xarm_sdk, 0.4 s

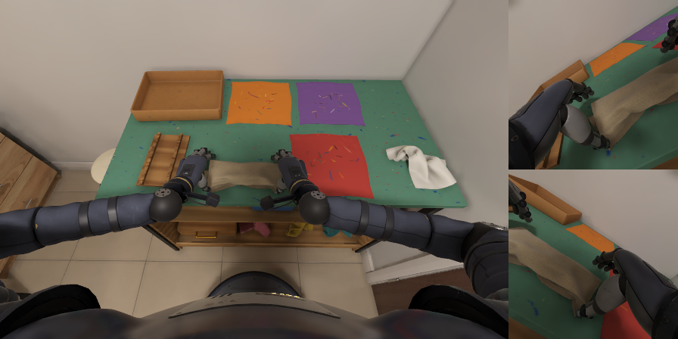R 468 -69 815, 37 21 -91, 92 9 39, 89, tips 15 -5 124, 21 99 125, 4 99 126, -12 100 122, -28 97 106. L 474 138 814, 37 -19 -91, -92 6 -38, 90, tips 14 5 124, 21 -99 126, 4 -99 125, -12 -100 121, -28 -100 105. Base. Head 0 58. Camera 119 0 1403, 53 0 -85, 0 -100 0
right.set_servo_cartesian([468.2, -68.9, 814.6, 156.8, -9.1, 99.2])
right.set_gripper_position(791)
right.move_thumb(14.6, -5.2, 124.2)
right.move_index(20.9, 99.2, 125.2)
right.move_middle(4.0, 99.1, 125.8)
right.move_ring(-12.3, 99.9, 121.9)
right.move_little(-27.6, 96.7, 106.2)
left.set_servo_cartesian([474.2, 138.4, 814.5, -157.1, -8.9, -97.6])
left.set_gripper_position(794)
left.move_thumb(14.2, 5.3, 124.0)
left.move_index(21.1, -99.5, 125.7)
left.move_middle(4.2, -99.3, 125.2)
left.move_ring(-12.5, -100.0, 121.2)
left.move_little(-28.0, -99.6, 104.9)
base.move(0.0, 0.0, 0.0)
head.move(0.1, 58.1)

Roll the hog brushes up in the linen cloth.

right.set_servo_cartesian([467.2, -76.5, 813.5, 157.0, -8.1, 99.2])
right.set_gripper_position(815)
right.move_thumb(12.7, -8.1, 123.2)
right.move_index(20.8, 98.9, 125.2)
right.move_middle(4.0, 98.4, 125.7)
right.move_ring(-12.3, 100.0, 121.8)
right.move_little(-28.2, 99.3, 104.8)
left.set_servo_cartesian([473.9, 144.6, 813.2, -156.9, -8.1, -97.1])
left.set_gripper_position(811)
left.move_thumb(10.8, 6.7, 123.6)
left.move_index(21.1, -99.4, 125.7)
left.move_middle(4.2, -99.5, 125.2)
left.move_ring(-12.4, -100.1, 121.1)
left.move_little(-28.2, -99.3, 104.6)
base.move(-0.1, 0.0, 0.0)
head.move(0.2, 58.0)
